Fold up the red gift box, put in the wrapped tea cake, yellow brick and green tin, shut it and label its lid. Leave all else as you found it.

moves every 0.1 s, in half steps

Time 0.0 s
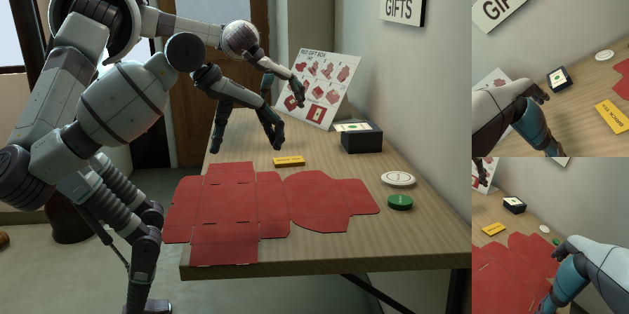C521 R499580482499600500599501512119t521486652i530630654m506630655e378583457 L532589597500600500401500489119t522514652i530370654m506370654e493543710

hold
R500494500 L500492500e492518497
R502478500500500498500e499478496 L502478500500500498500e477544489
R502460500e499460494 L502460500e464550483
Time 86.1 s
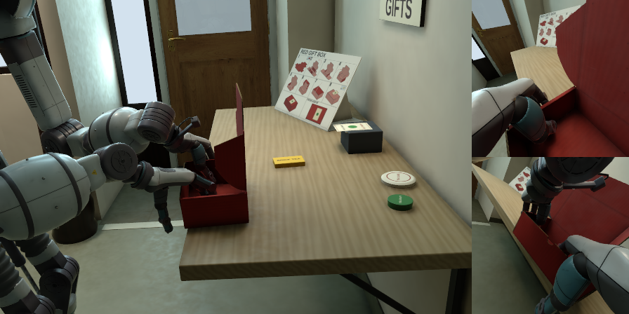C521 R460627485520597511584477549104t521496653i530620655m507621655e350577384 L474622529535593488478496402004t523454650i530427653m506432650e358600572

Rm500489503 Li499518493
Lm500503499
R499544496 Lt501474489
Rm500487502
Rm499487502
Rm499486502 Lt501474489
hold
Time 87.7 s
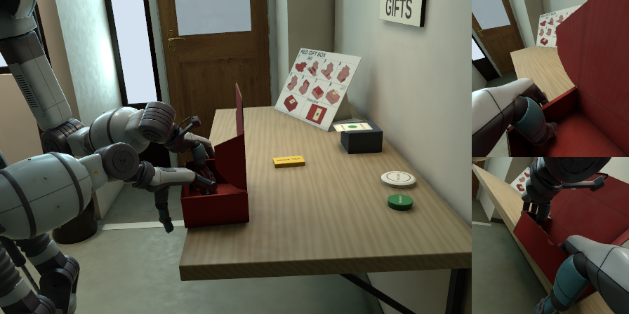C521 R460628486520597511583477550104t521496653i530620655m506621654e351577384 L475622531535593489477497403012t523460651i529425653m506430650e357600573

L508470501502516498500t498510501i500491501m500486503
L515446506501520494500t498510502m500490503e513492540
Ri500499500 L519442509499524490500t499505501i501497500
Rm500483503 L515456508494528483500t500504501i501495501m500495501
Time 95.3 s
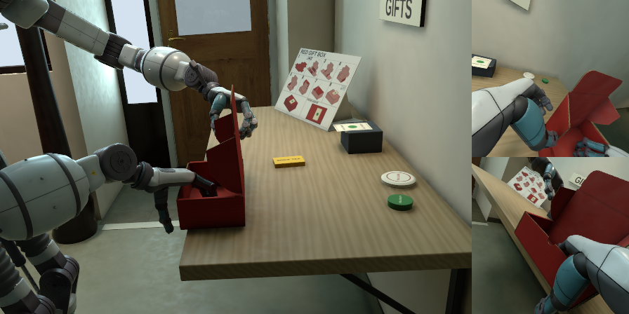C521 R460627484522597511584476548102t521496653i530619654m507617655e349577384 L489589535487558419401498514051t517477652i529405654m505406652e383540655

Rm503493503 L494504527t504504501i501498501
Rm503494503 Lt502500501i501501501m501500501
Lt501498500i500502500
Rm503494503 Lm500501500
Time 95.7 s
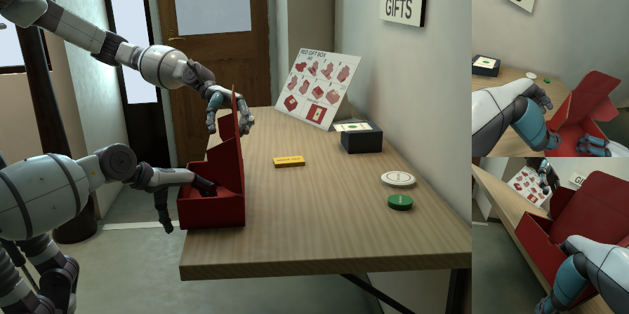C521 R460627485522597511584476548102t521496653i530620655m506618655e349577385 L487589538487557419401498514057t521481653i530403655m506403654e380539657

Li500501500
Rm503495503 L518508501502502498500t500497500i500503500m500502500
L553516499505508495500t500498500i500501500m500501500
Rm503495503 L566522489507512495500t501489498i500507499m500503499
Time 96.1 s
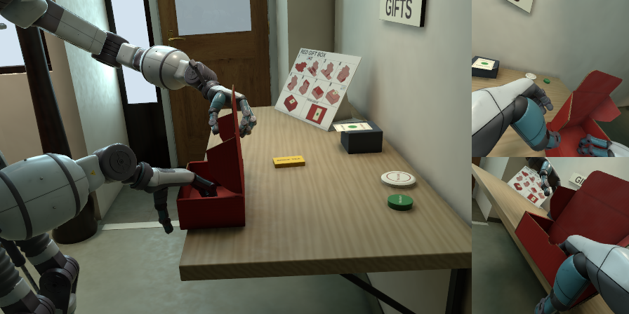C521 R460628484522597511584476548103t521496653i530620655m506619654e349577385 L490590539486559420401499517052t521478653i530406655m506405654e383541655

L543522466t500499500i500502500m500502500
L504518446500502500500t500498500i500504500m500504500
Rm503496504 L480510441t500500501m500504501e512508489
Rm503497504 L478502442496498501500m500504500e509506491
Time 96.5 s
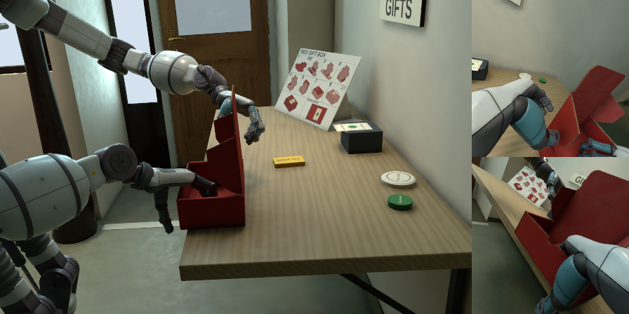C521 R460628485521597511584476548102t521496653i530620655m506618654e349577385 L493592529484560422402500521044t521474653i530410654m506409654e388545649

L490494444494498501500t501493499i500504499m500501499e514508486
Rm503496504 L501494452t502485497i500510498m500504499
L506498471498500502500t502489498i500508499m500503500
Rm503497504 L504502488t501493499
